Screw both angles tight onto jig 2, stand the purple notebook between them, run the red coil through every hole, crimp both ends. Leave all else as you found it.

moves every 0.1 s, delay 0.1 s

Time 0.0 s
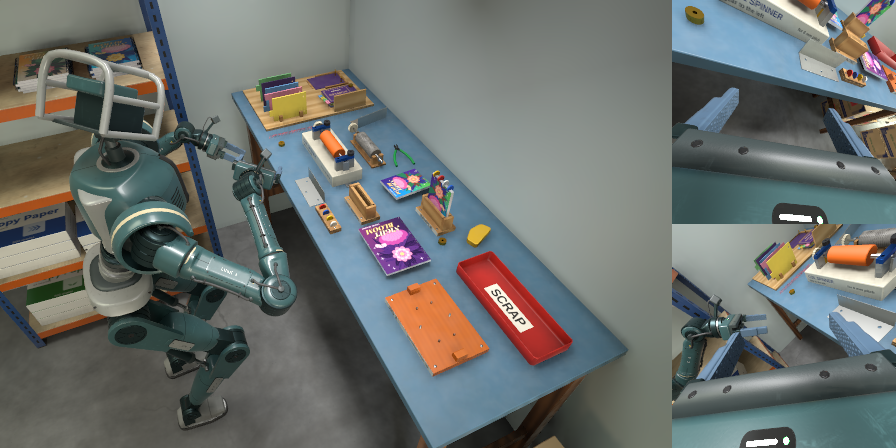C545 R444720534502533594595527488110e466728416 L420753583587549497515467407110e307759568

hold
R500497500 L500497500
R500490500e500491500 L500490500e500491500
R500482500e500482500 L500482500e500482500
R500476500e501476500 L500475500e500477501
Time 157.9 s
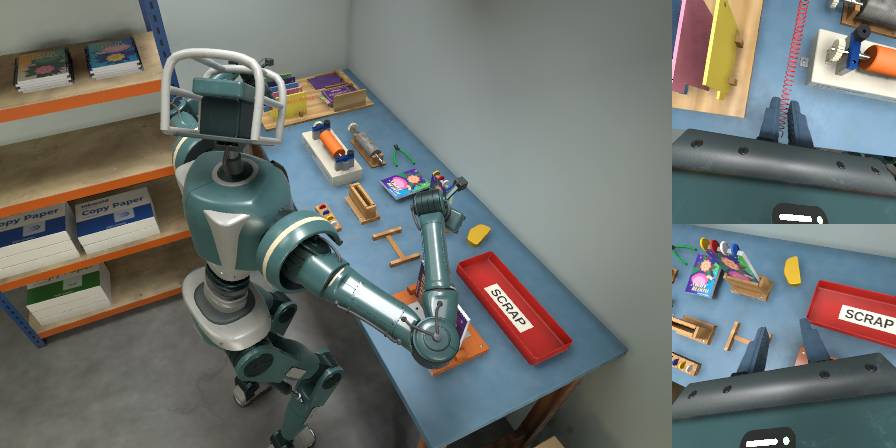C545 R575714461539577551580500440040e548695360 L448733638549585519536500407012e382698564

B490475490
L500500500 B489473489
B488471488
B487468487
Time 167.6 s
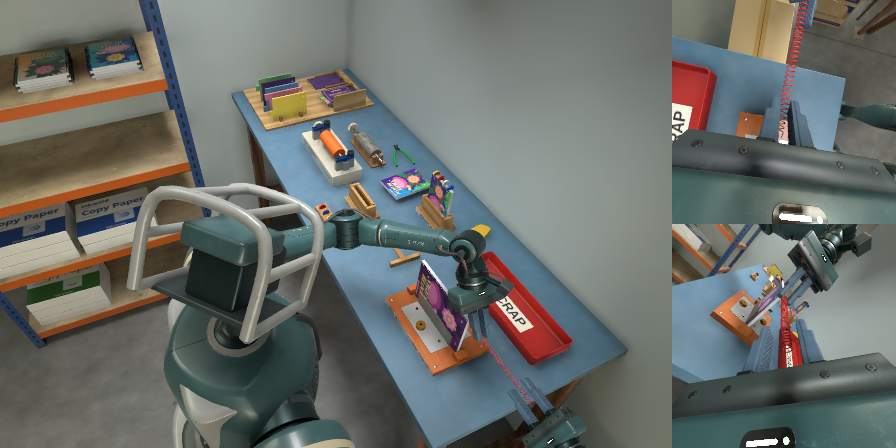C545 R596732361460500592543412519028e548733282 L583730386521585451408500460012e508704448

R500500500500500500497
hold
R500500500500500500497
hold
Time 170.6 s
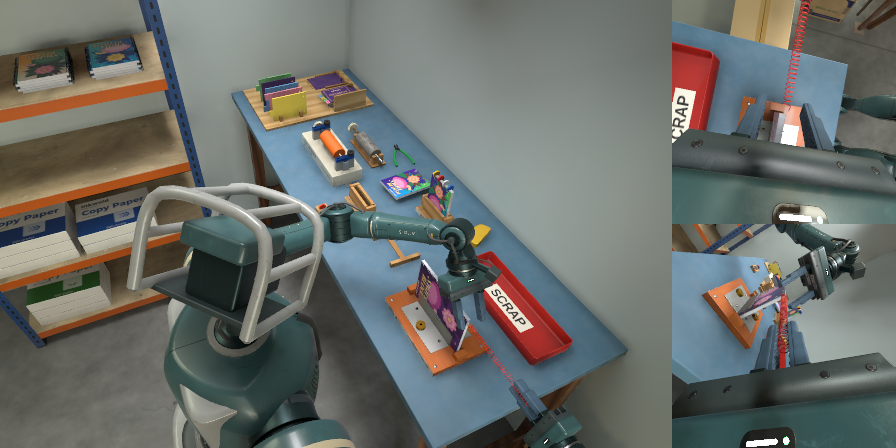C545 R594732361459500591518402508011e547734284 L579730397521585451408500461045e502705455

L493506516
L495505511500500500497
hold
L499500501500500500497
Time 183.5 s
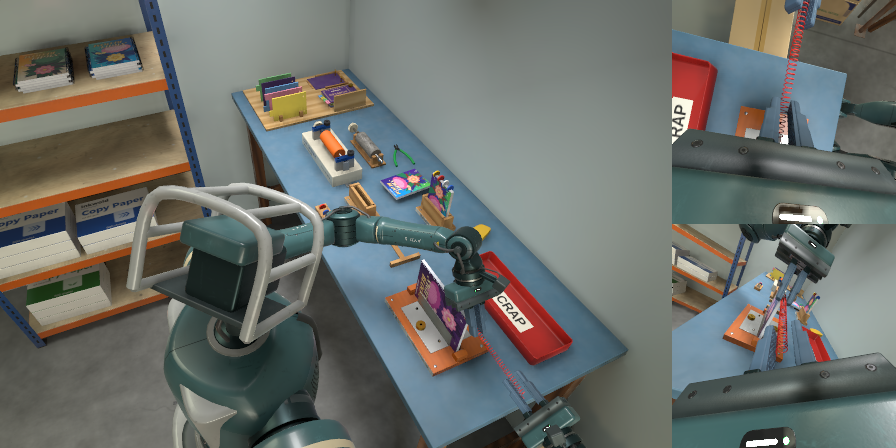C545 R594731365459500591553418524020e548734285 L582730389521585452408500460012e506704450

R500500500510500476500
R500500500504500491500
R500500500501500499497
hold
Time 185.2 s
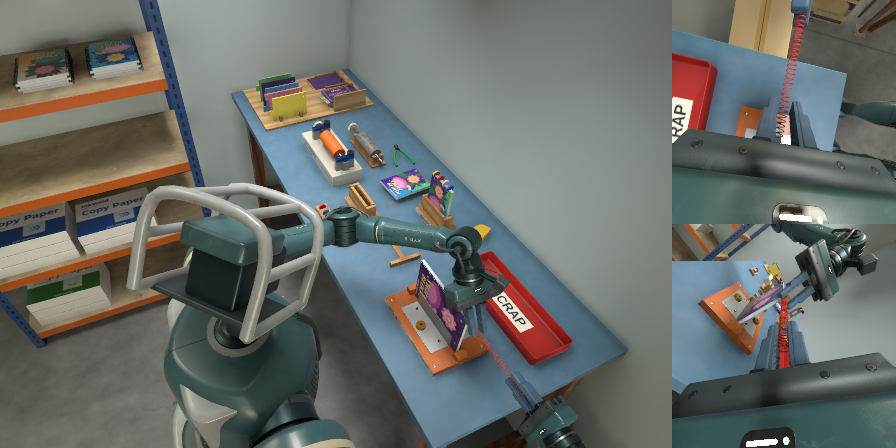C545 R594731365459500591527404512012e547734286 L582730389521585452408500460024e506704450

hold
R500500500499500502500 L500500501500500500540
R500500500494500513500 L499500504500500500540
R500500500488500527500 L497500508500500500540
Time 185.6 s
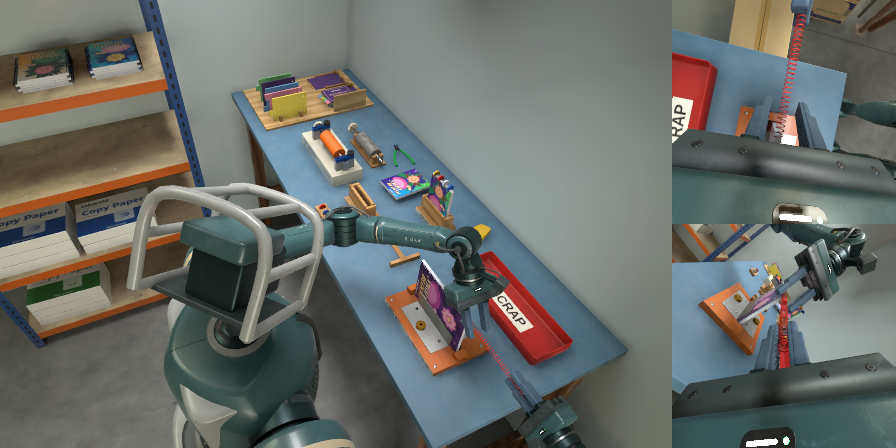C545 R594731365459500591534407515012e547734285 L582730390521585452408500460041e506704450

R500500501481500541500e504493491 L496500509500500500539
R500500501477499551500 L496500509
R500500500476500555500 L496500509
R500500500476500556500 L495501508501500499500
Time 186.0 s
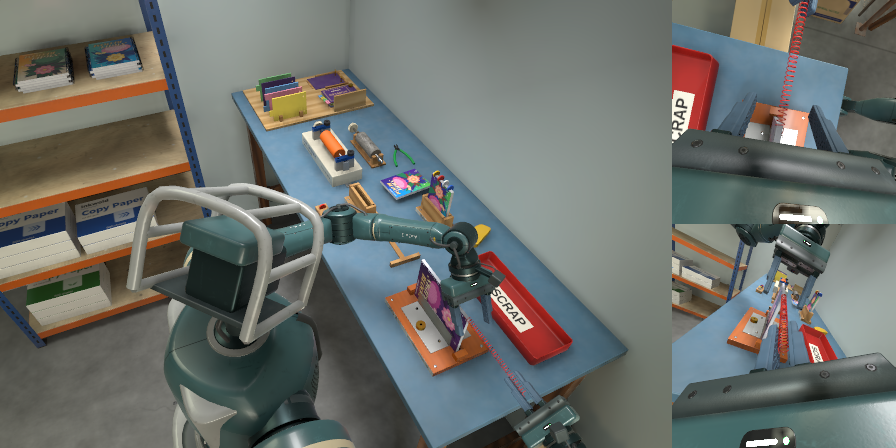C545 R594731366459500591582457537012e549731282 L580730394521585452408500460077e504704453

R499500500475500556500 L496503505507498496500
R500499501475499556500 L497504503513497493500
R500500501476499556500 L498504501516496492500
R500500500476500556500 L497505500516496492500
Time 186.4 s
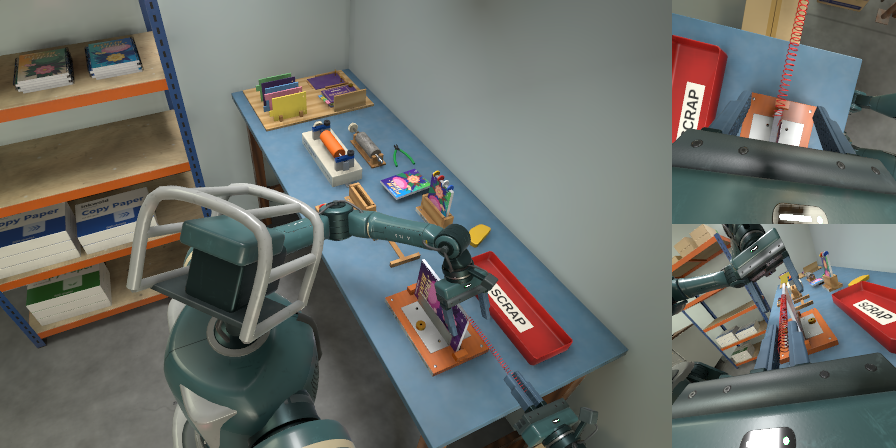C545 R593731366459500591583542537012e551728279 L579732395530589466410514458080e502703455

R500500500475500556500 L496506500516496492500
R500500500475500556500 L496506500517496492500
R500500501475500556500 L497505500517495493500
R500500501475499556500 L497505499517495493500
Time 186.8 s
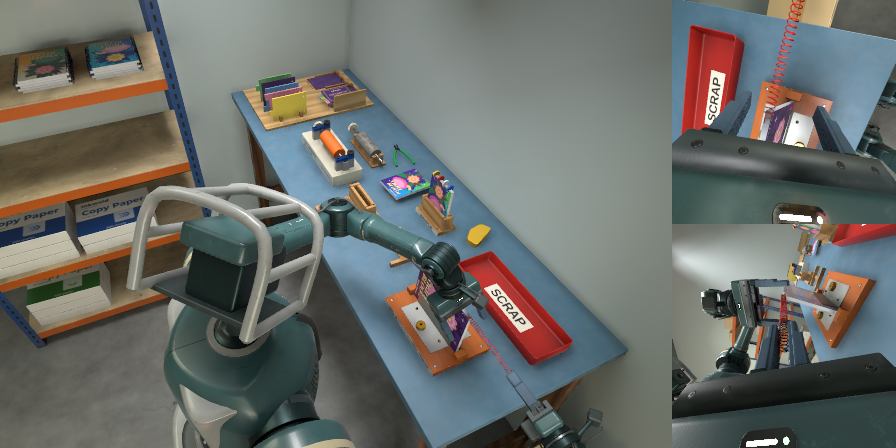C545 R593731366459500591522597510012e552725277 L577734395542590490416534458080e504700454

R500501500475499556500 L496504500517496493500
R500501500475500555500 L495504500517496493500
R499501500475500555500 L496503500517496494500
R500501500475499556500 L497502499515496495500
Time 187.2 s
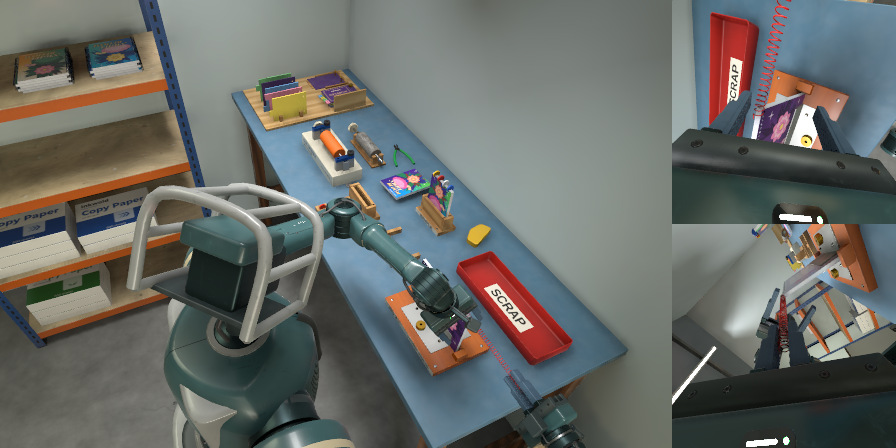C545 R593731366460499591445580477012e553721275 L575736395551585515423553464080e507697450

R500501500474499556500 L498501500509498497500
R500500500474499556500
R500500500475499555500
R500500501475499555500
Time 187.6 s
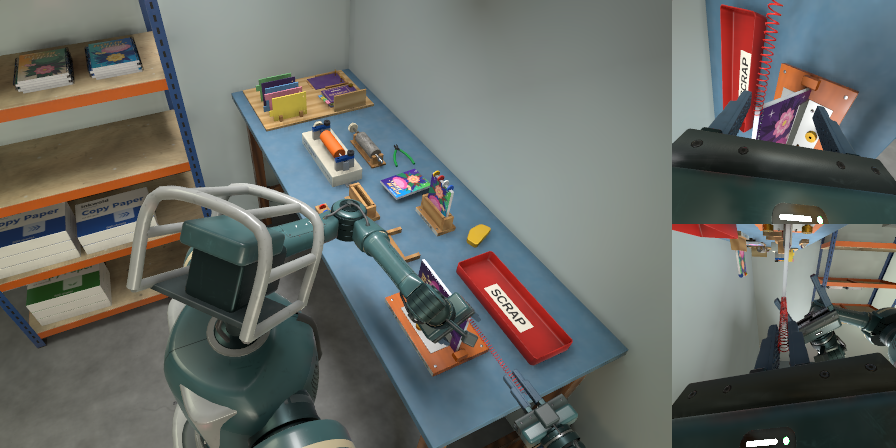C545 R593731366459500591409505459012e555717274 L575736395553582523425558467080e509696449

R500500501475499556500
R500501500475500556500
R500500500475500556500
R500500500475499555500
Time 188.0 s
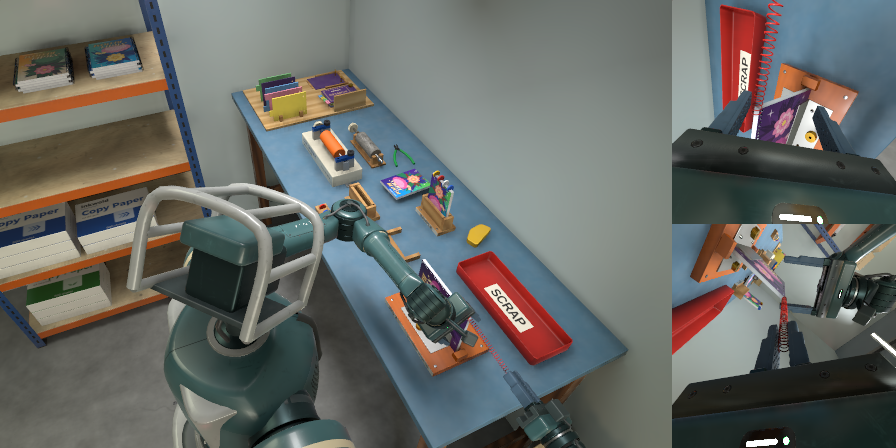C545 R593731366459500591439425473012e557712273 L575736395553582523425557467080e509696449

R500500501478499549500
R500502501482500540500
R499502501489500524497
hold
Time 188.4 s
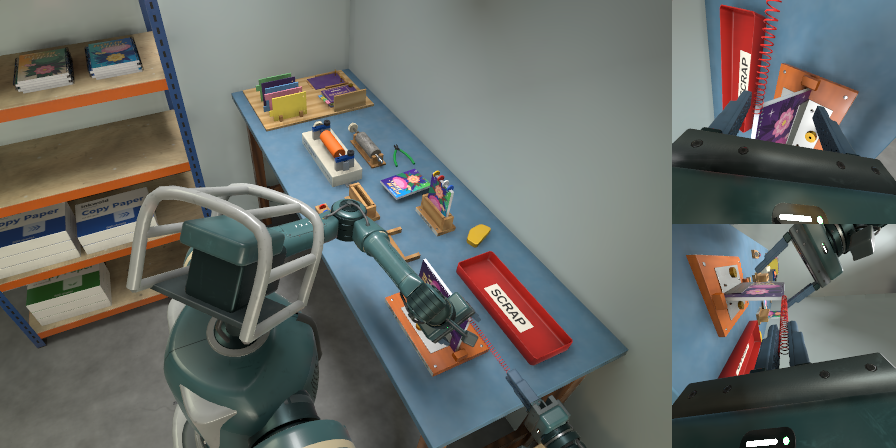C545 R593731366459500591490401495012e558709273 L575736395553582523425557467080e509696449

hold
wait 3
R500501501499500499532 L501501501
L502502502
L502503504500501500500
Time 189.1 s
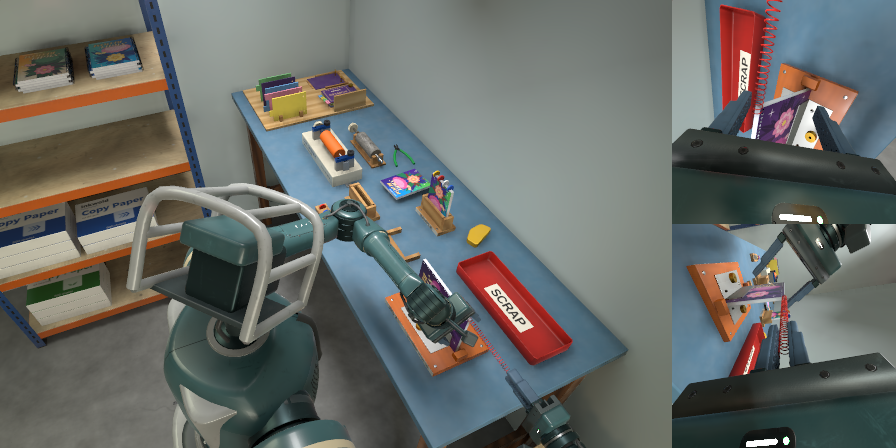C545 R593731367459500591492400497019e558709273 L575736395553582523425557467080e509697449

R499500500 L502503504
L500502502500501500500
L498501500
L496500499
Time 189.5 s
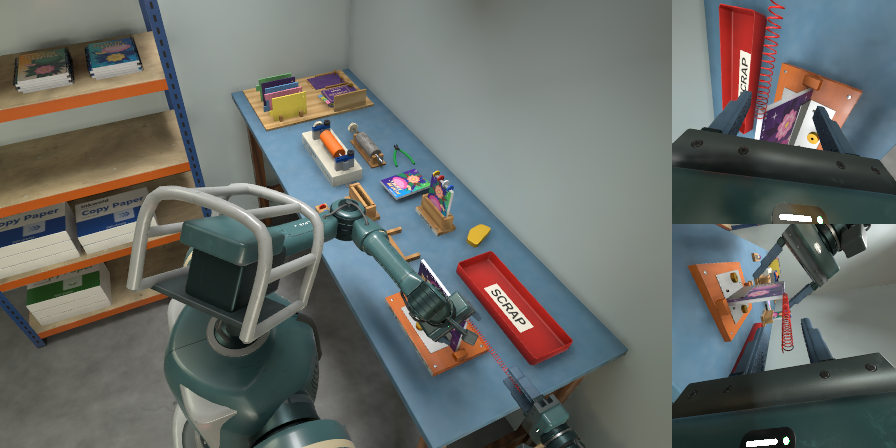C545 R593731367459501591491400497043e558709272 L575737397553582522424557468080e508697450

L495500499
L495500498
L495500497
L495500497
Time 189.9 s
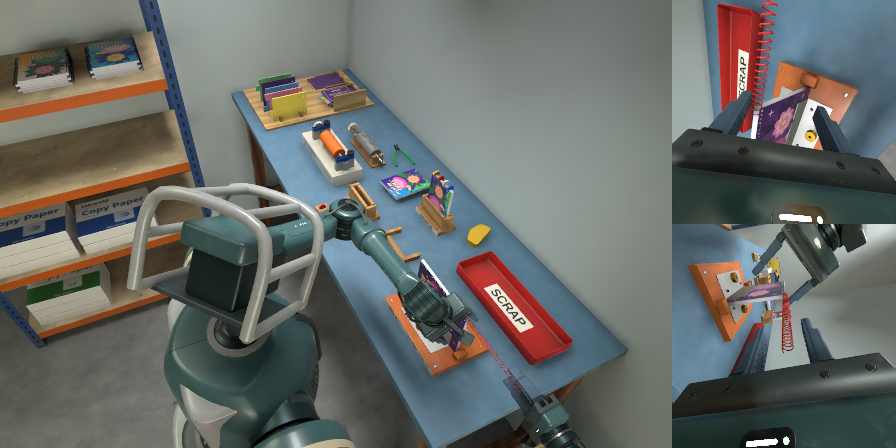C545 R593731367459501591491400497043e558709272 L573737396553582522424557468080e508697450

L495501498
L495501498
L495500498
L500500500
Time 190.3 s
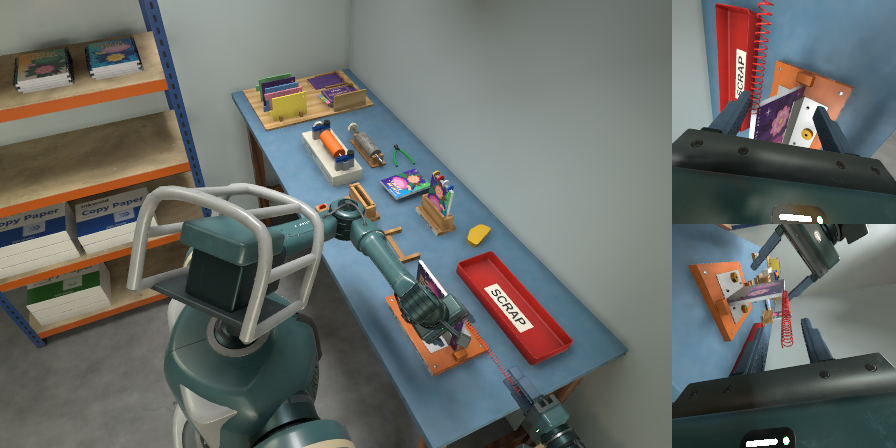C545 R593731367459501591491400497043e558709272 L572737395553582522425558468081e508697450

hold
hold
hold
hold
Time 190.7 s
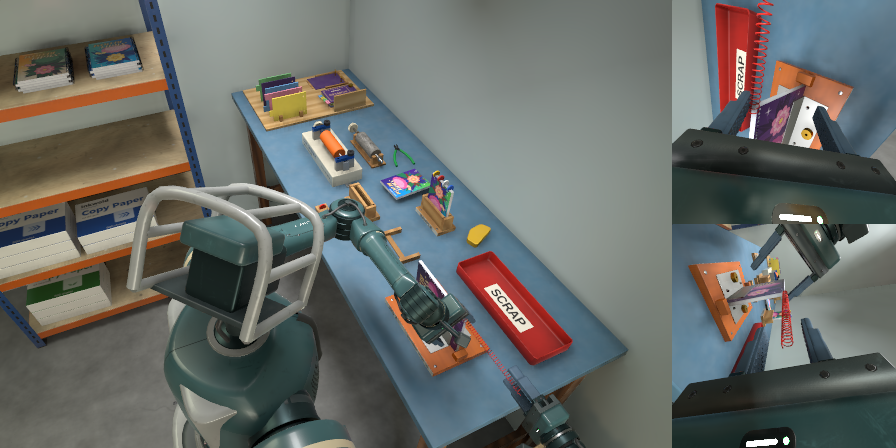C545 R593731367459501591491400497043e558709272 L572737395553582522424557468081e508697450

hold
hold
L499500499
L499503500
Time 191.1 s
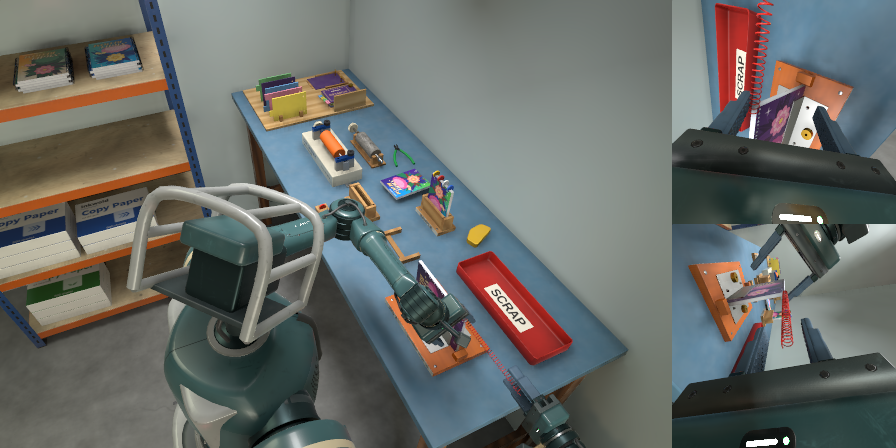C545 R593731367459501591491400497043e558709272 L572737395553582522424557468081e508697450

L505513505
L512525510
L516532513501500501500
L516530513
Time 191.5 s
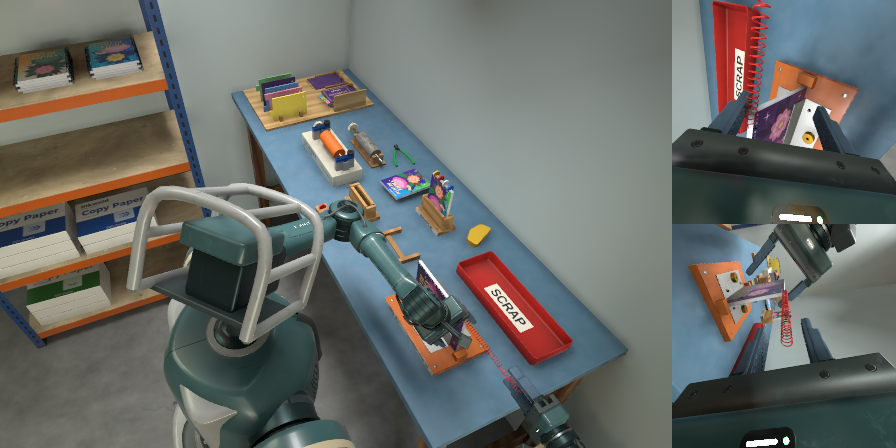C545 R593731367459501591491400497043e558709272 L575743398553582522425557468081e507700450

L515519510
L513506506
L503489498
L490476491
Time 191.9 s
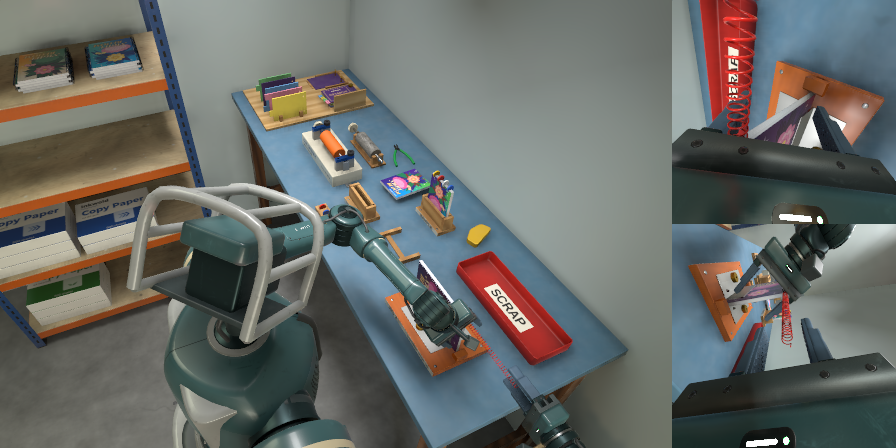C545 R593731367459501591491400497043e558709272 L581749401552582523424557469080e507701450

L482469491
L480471495
L482482496
L486496496
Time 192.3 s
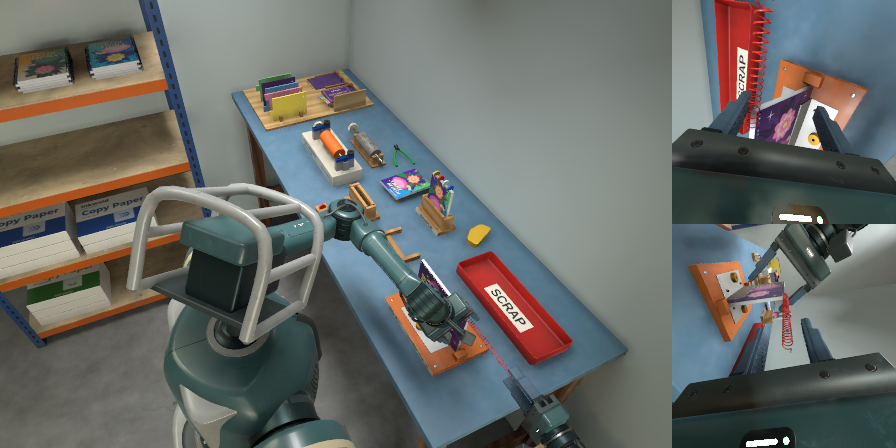C545 R593731367459501591491400497043e558709272 L574738398553582522424558469080e507697451

L498512502500500500500
L510525509
L516532513
L516531513
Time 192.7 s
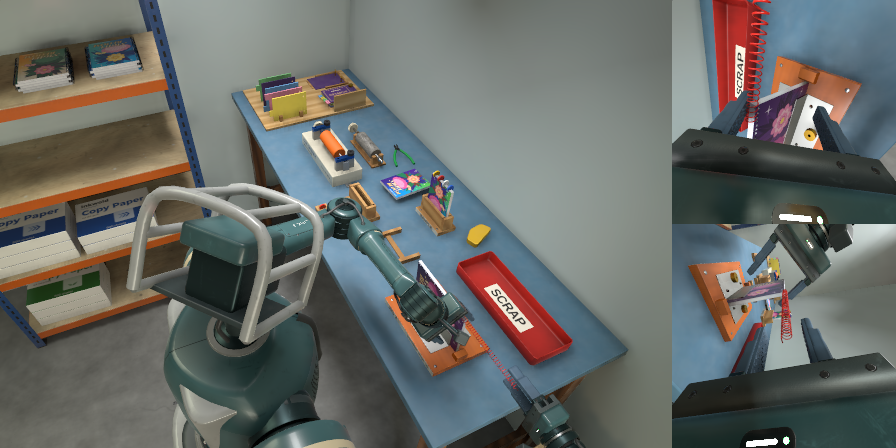C545 R593731367459501591491400497043e558709272 L574743400553582522425558469081e506700452

L516520511
L513506507
L502489498
L490476491
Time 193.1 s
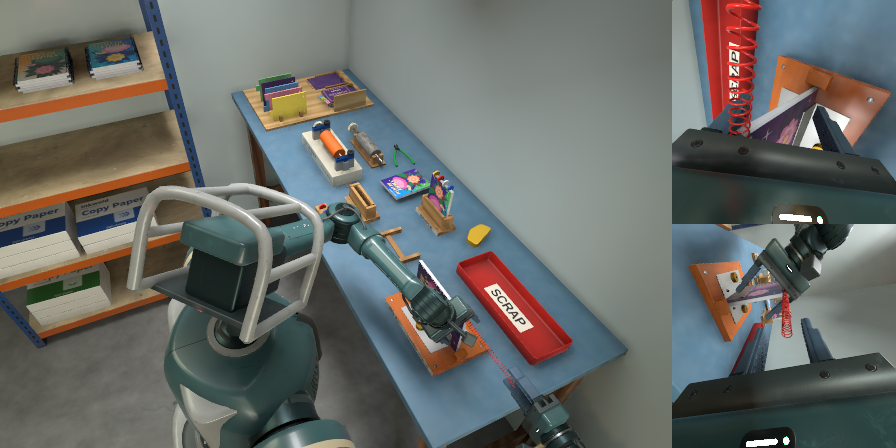C545 R593731367459501591491400497043e558709272 L580749404553582522424557469080e506701452

L482470490
L480472494
L482483495
L486496496
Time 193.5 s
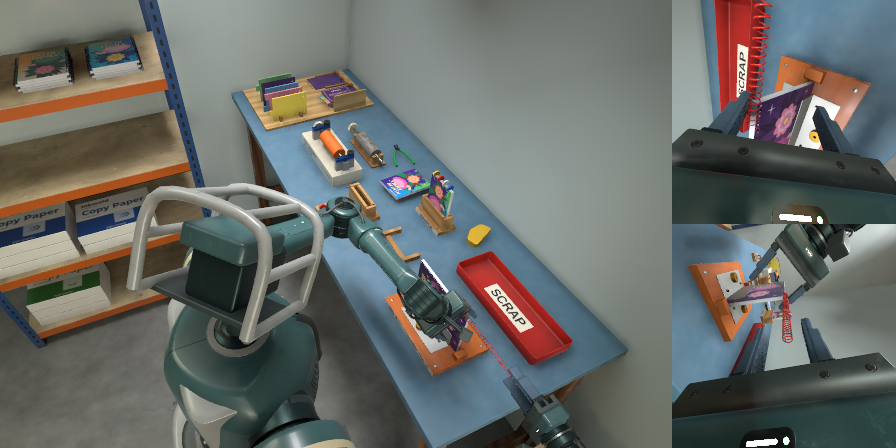C545 R593731367459501591491400497043e558709272 L573738400553582522424558469080e505697453

L498512502
L510524510
L516532514
L517531514
